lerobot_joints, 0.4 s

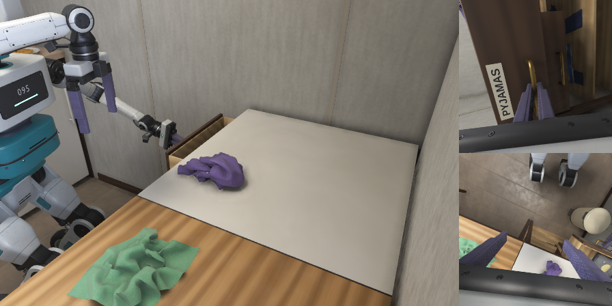R joints 134 17 -110 74 -49 97 -129, 470 -93 1021, 0 0 -100, 0 100 0, 128. L joints -6 56 -18 95 -144 -2 -74, 567 366 674, 93 -27 -26, -25 7 -96, 10. Torso joints 202. Base. Camera 1023 -850 1417, -20 84 -51, 97 23 -1
{"right_j1.pos": 133.6, "right_j2.pos": 17.4, "right_j3.pos": -110.3, "right_j4.pos": 73.8, "right_j5.pos": -49.2, "right_j6.pos": 97.3, "right_j7.pos": -128.5, "right_grip.pos": 100, "left_j1.pos": -5.8, "left_j2.pos": 55.8, "left_j3.pos": -18.3, "left_j4.pos": 95.3, "left_j5.pos": -144.1, "left_j6.pos": -2.4, "left_j7.pos": -74.4, "left_grip.pos": 8, "t1.pos": 201.6, "forward.pos": 0.0, "left.pos": 0.0, "turn_left.pos": 0.0}

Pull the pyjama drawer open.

{"right_j1.pos": 133.8, "right_j2.pos": 17.7, "right_j3.pos": -110.3, "right_j4.pos": 74.4, "right_j5.pos": -49.2, "right_j6.pos": 97.2, "right_j7.pos": -128.3, "right_grip.pos": 100, "left_j1.pos": -20.9, "left_j2.pos": 58.2, "left_j3.pos": -7.7, "left_j4.pos": 101.2, "left_j5.pos": -142.8, "left_j6.pos": -6.2, "left_j7.pos": -75.5, "left_grip.pos": 0, "t1.pos": 202.1, "forward.pos": 0.0, "left.pos": 0.0, "turn_left.pos": 0.0}
